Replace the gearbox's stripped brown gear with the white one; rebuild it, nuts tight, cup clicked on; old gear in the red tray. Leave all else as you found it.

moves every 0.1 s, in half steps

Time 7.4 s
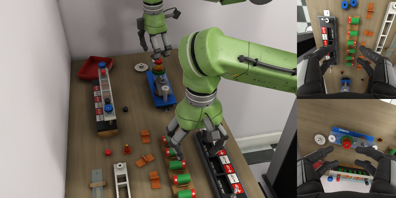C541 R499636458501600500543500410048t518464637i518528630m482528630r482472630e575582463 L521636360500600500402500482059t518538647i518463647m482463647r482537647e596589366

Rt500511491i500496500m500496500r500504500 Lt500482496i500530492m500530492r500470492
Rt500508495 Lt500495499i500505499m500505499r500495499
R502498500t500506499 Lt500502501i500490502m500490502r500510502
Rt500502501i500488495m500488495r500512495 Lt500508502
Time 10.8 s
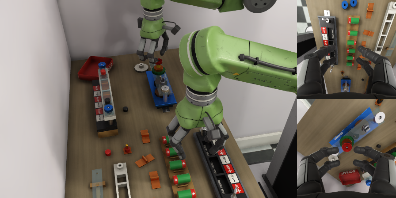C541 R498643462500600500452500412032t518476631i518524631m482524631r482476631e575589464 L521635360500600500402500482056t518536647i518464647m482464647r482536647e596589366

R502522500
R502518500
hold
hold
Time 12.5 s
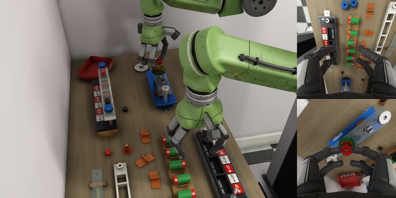C541 R498647462500600500457500410020t518482630i518518630m482514628r482486628e575591464 L521635360500600500402500482056t518536647i518464647m482464647r482536647e596589366

R499498486500404500500i500487493m500492495r500508495
R500498482500380500500t500508497i500486495m500495499r500505499
R504496482498376500500t500509496i500485494m500496500r500504500
R510498483498376500500t500510496i500484493m500496500
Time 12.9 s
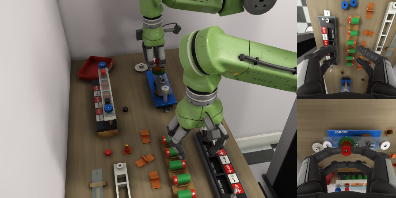C541 R498646459501600500530500405018t518483630i518517630m482507625r482493625e574589463 L521635360500600500402500482056t518536647i518464647m482464647r482536647e596589366

R513498485498374500500r500504499
R517498486500374502500t500510495
R519500488500374502500
R522500494500376500500
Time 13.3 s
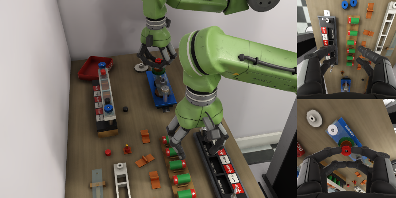C541 R500646456500600500593500463017t518483630i518517630m482507626r482493626e577587463 L521635360500600500402500482056t518536647i518464647m482464647r482536647e596589366

R524500498500376500500
R522500502500376500500
R523500506500374500500
R521498510500374498500
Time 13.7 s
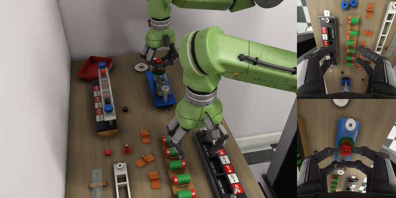C541 R504646456500600501587500549017t518483630i518517630m482507626r482493626e581584463 L521635360500600500402500482056t518536647i518464647m482464647r482536647e596589366

R519498512500376498500
R516500517498376500500
R512500519498376500500
R508500519500376500500
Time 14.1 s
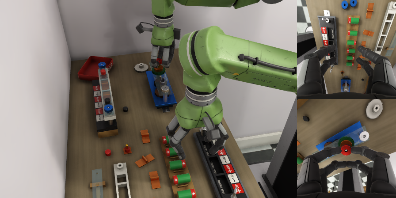C541 R506646459500600500518500598017t518483630i518517630m482507626r482493626e584581464 L521635360500600500402500482056t518536647i518464647m482464647r482536647e596589366

R504500520500382500500
R503500512500424500500
R505500506500470500500
hold
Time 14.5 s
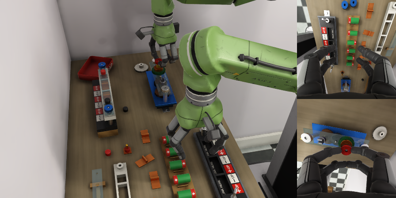C541 R506646462500600500462500593017t518483630i518517630m482507626r482493626e583579464 L521635360500600500402500482056t518536647i518464647m482464647r482536647e596589366

R506500501500500500500
hold
hold
R502498500500500500500
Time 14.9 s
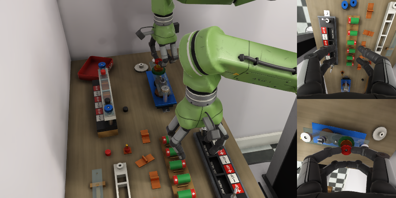C541 R506646462500600500462500592017t518483630i518517630m482507626r482493626e583579464 L521635360500600500402500482056t518536647i518464647m482464647r482536647e596589366

hold
hold
hold
R502498500500500500500
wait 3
Rt500510494i500486493
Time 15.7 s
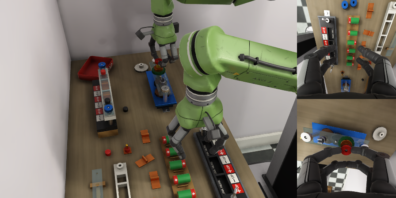C541 R506646462501600500461500592017t518483630i518517630m482507626r482493626e583579464 L521635360500600500402500482056t518536647i518464647m482464647r482536647e596589366

R504500500500504500500t500505497i500493497m500498499r500502499
R506500499500514500500t500499500i500499500m500500501r500500501
R507500493500554500500i500501500m500501500r500499500
R507500485500596502500t500498500i500501500m500502500r500498500
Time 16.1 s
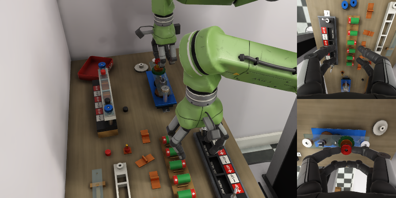C541 R507646461501600500486500599021t518482631i518519631m482507626r482493626e583580464 L521635360500600500402500482056t518536647i518464647m482464647r482536647e596589366

R502500482500620502500t500498500i500502500m500503500r500497500
R496498482500624500500t500497500i500503500m500504500r500496500
R490498483500626500500t500495499i500506499m500510502r500490502
R488500485500626500500t500496500i500503500m500511503r500489503
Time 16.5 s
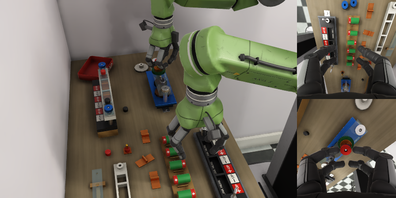C541 R506646457500600500567500574029t518477630i518523631m482514627r482486627e583584464 L521635360500600500402500482056t518536647i518464647m482464647r482536647e596589366

R487500489500624500500t500499500i500501500m500509503r500491503
R485498491500624500500m500506502r500494502
R483498496500626500500t500502500m500503502r500497502
R484500500500626500500m500502501
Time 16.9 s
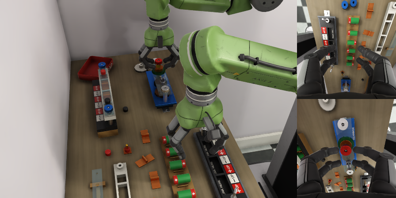C541 R502646456500600500600500495029t518477630i518523631m482521630r482479630e579587463 L521635360500600500402500482056t518536647i518464647m482464647r482536647e596589366

R482498504500624500500r500499501
R483498508500624500500
R485498514500624500500e484506502
R489500515500626500500
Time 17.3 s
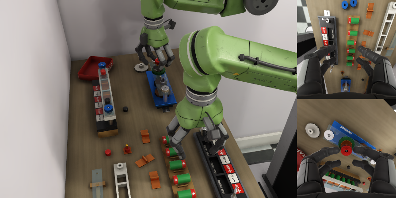C541 R498646458500600500560500420029t518478630i518523631m482522630r482478631e575590463 L521635360500600500402500482056t518536647i518464647m482464647r482536647e596589366

R494500517500624500500
R498500518500624500500
R502498520502626500500
R506498520502626500500
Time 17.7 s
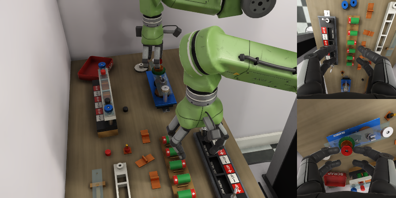C541 R498646461500600500476500403029t518478630i518523631m482522630r482478631e574592464 L521635360500600500402500482056t518536647i518464647m482464647r482536647e596589366

R510498517500624500500
R514500515500624500500
R515500513500624500500
R519500508500624500500
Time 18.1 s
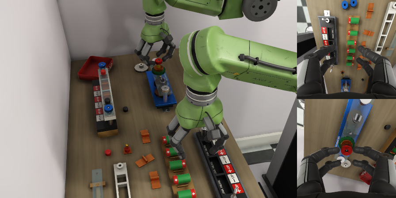C541 R500647464500600500410500457029t518478630i518523631m482522630r482478631e576595464 L521635360500600500402500482056t518536647i518464647m482464647r482536647e596589366

R520500504500624500500
R522500502500626500500
R520498496500626500500
R518498494500616498500
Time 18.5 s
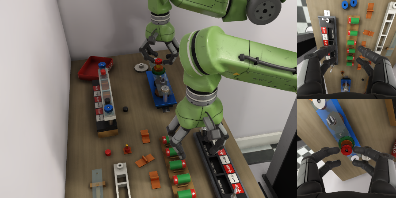C541 R504646464500600500409500542029t518478630i518523631m482522630r482478631e580598464 L521635360500600500402500482056t518536647i518464647m482464647r482536647e596589366

R512498495500574500500
R506500497500530500500
hold
hold
hold
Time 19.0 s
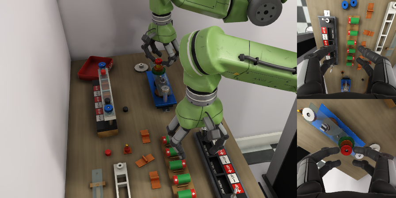C541 R505647464500600500421500562029t518478630i518523631m482522630r482478631e580599464 L521635360500600500402500482056t518536647i518464647m482464647r482536647e596589366

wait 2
R502498500500498500500t500502500i500498500m500499500r500502500e496508500
R502498500500496500500t500505500i500495500m500495500r500505500
R500498502500494500500i500495500
R500498502500494500500t500504500i500495500m500495500r500505500
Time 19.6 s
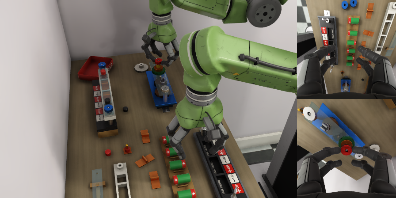C541 R505646464500600500420500560022t518481631i518519631m482519630r482482631e580600464 L521635360500600500402500482056t518536647i518464647m482464647r482536647e596589366

R500500500500494500500t500498500i500500499m500495500r500504500 L502500500
R500500500500488500500t500501499i500496498m500497499r500503499
R494500503500448500500t500504497i500492495m500494496r500506496
R488498505500406500500t500507496i500488494m500492494r500509494
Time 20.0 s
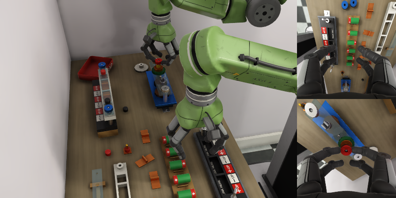C541 R504647464500600500411500546020t518482630i518518630m482514629r482486629e579600464 L521635360500600500402500482056t518536647i518464647m482464647r482536647e596589366

R484498504500382500500m500493496
R484498502500376502500t500507497i500488495m500494498r500507498
R485498495500376502500t500508497i500488495m500496500
R485498493500376500500
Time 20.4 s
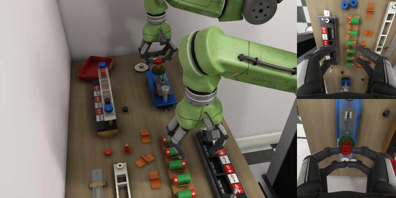C541 R500647464500600500407500464018t519483630i518517630m482507626r482494626e576598464 L521636360500600500402500482056t518536647i518464647m482464647r482536647e596589366

R487498489500376500500i500487495
R491498487498376500500
R494498482498376500500t500506498i500489496m500499500r500501500
R496498482500376500500t500504498i500491496m500501501r500498501
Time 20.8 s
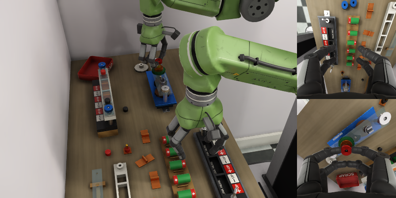C541 R498646461501600500468500405018t519483630i518517631m482507627r482494626e574595464 L521636360500600500402500482056t518536647i518464647m482464647r482536647e596589366

R502498482500374502500t500503499i500492497m500503502r500497502
R506498481500374502500i500494498m500504502r500496502
R510500483500376500500t500502499i500495498m500504502r500496502
R513500487500378500500m500503501
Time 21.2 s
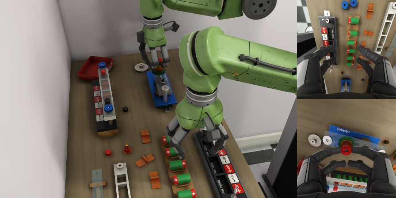C541 R498646458500600501553500415019t519482631i518517631m482510629r482490629e575593463 L521635360500600500402500482056t518536647i518464647m482464647r482536647e596589366

R517500488498376500500m500501500r500499500
R519500490498374500500t500504498i500492497m500498499r500502499
R520498496500376500500t500507497i500488495m500494497r500506497
R520498500500376500500t500508496i500487494m500493496r500507496
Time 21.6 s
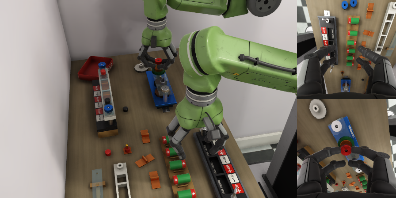C541 R502646456500600500599500486018t519482630i518517631m482510628r482491628e578591463 L521635360500600500402500482056t518536647i518464647m482464647r482536647e596589366

R520498504500376500500
R519498506498376500500i500489494m500498499r500502499
R517498510498376500500t500506497i500490495m500500501r500500501
R515498515500376500500t500505498i500491496m500502501r500498501
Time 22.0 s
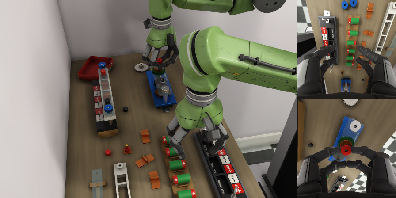C541 R505646457500600500574500568018t519483631i518516631m482507627r482494627e582588464 L521635360500600500402500482056t518536647i518464647m482464647r482536647e596589366

R512500517500376502500t500504498i500493496m500503501r500497501
R508500517500376500500t500503498i500494497m500503501r500497501
R504498518500376500500t500503499i500495498m500504502r500497502
R502498518500384500500i500494498m500502501r500498501
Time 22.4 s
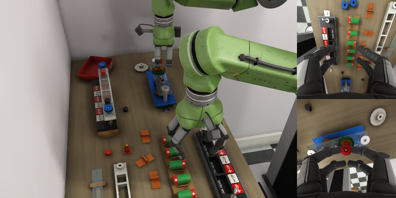C541 R507646460500600500496500600019t519482631i518517631m482510628r482490628e583585464 L521635360500600500402500482056t518536647i518464647m482464647r482536647e596589366

R501500512500424500500t500505498i500491496m500498499r500502499
R502500504500470500500t500506497i500490495m500496498r500504498
Rt500507497i500489495m500496498r500504498
hold
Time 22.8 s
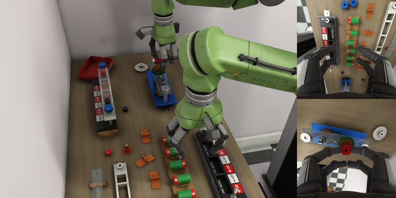C541 R506646462500600500463500593018t519483631i518517631m482508627r482493627e583584464 L521636360500600500402500482056t518536647i518464647m482464647r482536647e596589366

Rt500504498i500492497r500501500
R502498500500502500500t500501499i500497499m500501500r500499500
R502498498500510500500t500499500i500501500
R503500492500548500500t500499500m500502501r500498501
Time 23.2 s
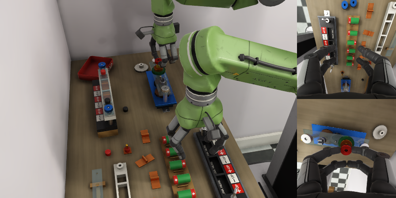C541 R506646461500600500469500595020t519481631i518518631m482509627r482492627e583584464 L521635360500600500402500482056t518536647i518464647m482464647r482536647e596589366

R505500485500590500500t500498500i500502500m500503501r500497501
R502498482500612500500t500497499i500502499m500504500r500496500
R498498482500616500500t500494500i500505500m500508501r500492501
R494498484500616500500i500505500m500510502r500489502
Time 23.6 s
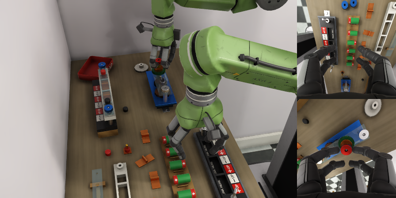C541 R506646458500600500544500590029t519477631i518522631m482514628r482487628e583587464 L521635360500600500402500482056t518536647i518464647m482464647r482536647e596589366

R491500487500616500500t500499500i500503500m500509502
R489498487500616500500t500502500i500500499m500506502r500493502
R487498489502616500500
R485498493502618500500i500499500
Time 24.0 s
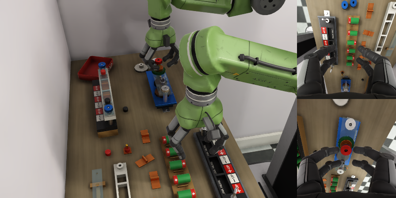C541 R503646456500600500596500529029t519477631i518523630m482521630r482479630e580590463 L521635360500600500402500482056t518536647i518464647m482464647r482536647e596589366

R484500498500618500500
R484500502500616500500
R484498506500616500500
R485498510500616500500
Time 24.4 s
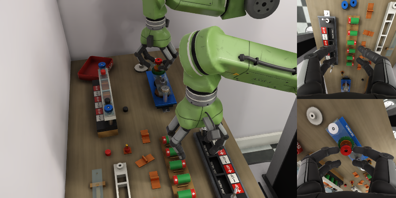C541 R500646456500600500586500449029t519478631i518522631m482522630r482478630e576593463 L521635360500600500402500482056t518536647i518464647m482464647r482536647e596590366

R487498511500616500500e486502501
R491500515500616500500
R494498517500616500500
R498500518500616500500
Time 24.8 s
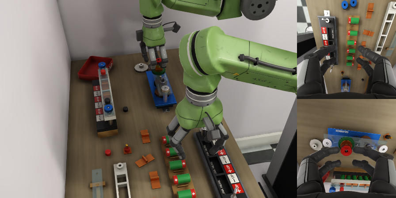C541 R498646459500600500521500402029t519478631i518522631m482522630r482478630e574594463 L521636360500600500402500482056t518536647i518464647m482464647r482536647e596589366

R500498518502616500500
R506500516502616500500
R508498515500616500500
R512498515500618500500
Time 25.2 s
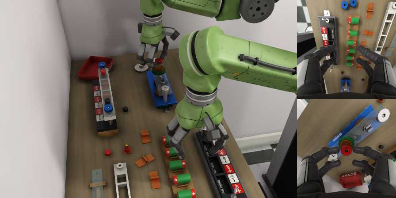C541 R498646463500600500443500418029t519478631i518522631m482522630r482478630e574596464 L521635360500600500402500482056t518536647i518464647m482464647r482536647e596589366

R514498515500616500500
R517500510500616500500
R519500506500616500500
R520498502502616500500
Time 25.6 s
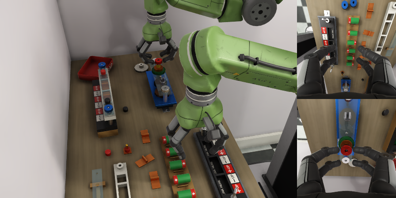C541 R501646464500600500401500487029t519478631i518522631m482522630r482478630e577599464 L521635360500600500402500482056t518536647i518464647m482464647r482536647e596589366

R520498500502616500500
R520500496500616500500
R518500494500610500500
R512498495500570500500
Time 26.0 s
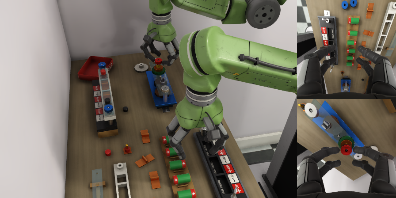C541 R505646464500600500420500560029t519478631i518522631m482522630r482478630e580601464 L521635360500600500402500482056t518536647i518464647m482464647r482536647e596589366

R506498497500528500500
hold
hold
R500500500500498500500t500503500i500497500m500498500r500502500
R500500500500496500500t500505500i500495500m500495500r500505500
